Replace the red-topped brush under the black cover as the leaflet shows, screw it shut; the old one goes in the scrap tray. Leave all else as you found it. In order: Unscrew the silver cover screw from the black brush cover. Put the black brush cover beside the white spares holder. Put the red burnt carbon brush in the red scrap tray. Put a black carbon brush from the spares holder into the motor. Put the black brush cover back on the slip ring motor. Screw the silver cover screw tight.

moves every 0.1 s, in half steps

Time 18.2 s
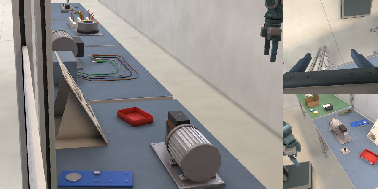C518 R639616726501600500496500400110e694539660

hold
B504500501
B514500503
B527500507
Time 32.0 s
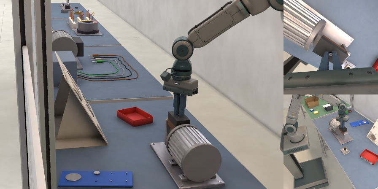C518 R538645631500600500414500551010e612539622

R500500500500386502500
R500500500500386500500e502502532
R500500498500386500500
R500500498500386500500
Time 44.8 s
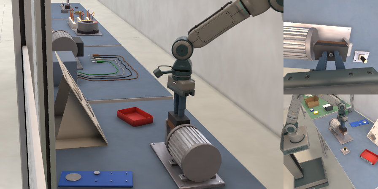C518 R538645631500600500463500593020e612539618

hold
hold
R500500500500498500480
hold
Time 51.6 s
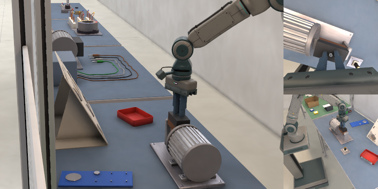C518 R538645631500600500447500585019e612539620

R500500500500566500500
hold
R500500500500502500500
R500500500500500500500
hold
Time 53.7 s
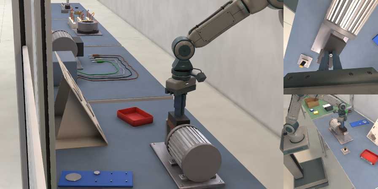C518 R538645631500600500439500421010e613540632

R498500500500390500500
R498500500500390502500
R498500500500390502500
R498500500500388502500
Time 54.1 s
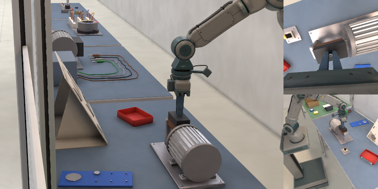C518 R538645631500600500517500401010e613542638

R498500500500388502500e501510537
R498500500500390500500
R498500500500390500500
R499500498500390502500
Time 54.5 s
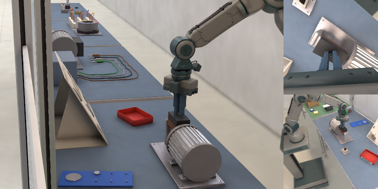C518 R538645631501600500584500446010e613544646

R500500498500390502500
R500500498500390502500e500518541
R498500500500396500500
R500500500500434500500
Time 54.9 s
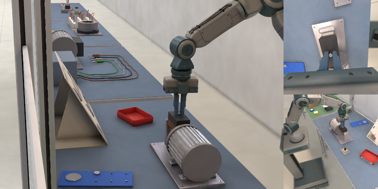C518 R538645631500600500598500520010e613548653

hold
hold
hold
R500500498500500500540
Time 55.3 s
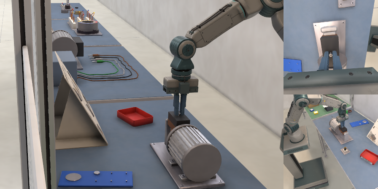C518 R538645631500600500597500524010e613548654

R500500498500500500540
R500500500500500500540
R500500502500500500518
hold
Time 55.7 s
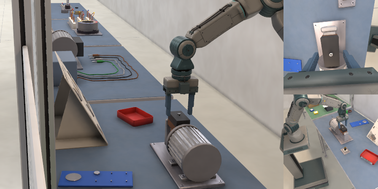C518 R538645631500600500597500524068e613548654

R500500500
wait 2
R500510500
R500520500
R500522500
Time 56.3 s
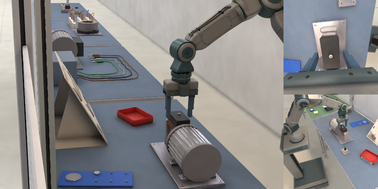C518 R538647631500600500597500524068e613549655

R500518500
R500512500
hold
hold
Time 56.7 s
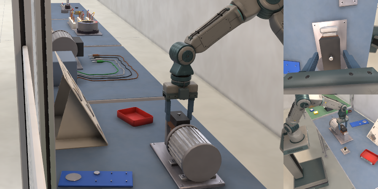C518 R538650631500600500597500524068e611550655

R500500500500500500460
R500500500500500500460
R500500500500500500460
R500500500500500500490
R500500500500500500490
R500500500500500500490
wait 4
R500490500
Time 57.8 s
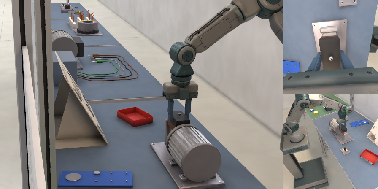C518 R538650631500600500597500524048e611550655

R500482500
R500486500
hold
hold
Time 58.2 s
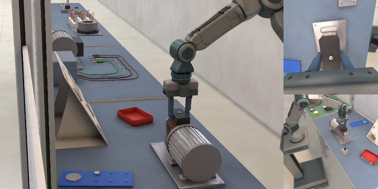C518 R538648631500600500597500524048e612549655

R500470500
R499444504
R496440517
R487456536
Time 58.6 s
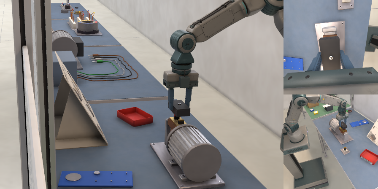C518 R538639633500600501597500524048e616546654

R478474556
R472490571
R470498579e489528536
R470502579
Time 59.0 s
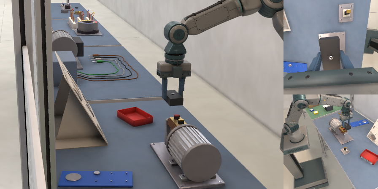C518 R532635647500600500597500524048e615550659

R472502580
R472502578
R473506574
R475516566
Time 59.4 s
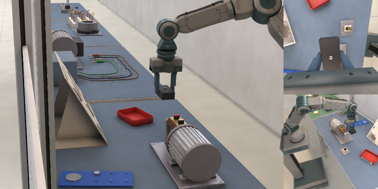C518 R526636664500600500597500524048e611556665

R479534550
R485550535
R493566521
R498578510
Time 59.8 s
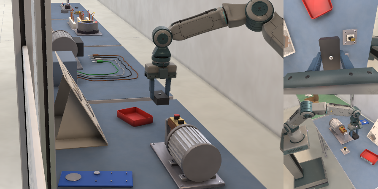C518 R523646672500600500597500524048e607564669

R500584500e485536519
R499584498
R500584500
R500584500
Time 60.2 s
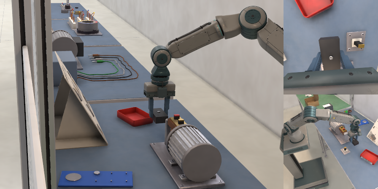C518 R523665672500600500597500524048e603571673

R500576500
R500566500
R502548500
R500532498
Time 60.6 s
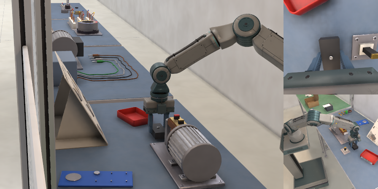C518 R523679672500600500597500524048e600578674

R500514498
hold
hold
R500508500500500500520
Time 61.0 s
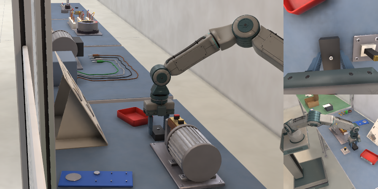C518 R523680672500600500597500524048e599579674

hold
hold
hold
hold
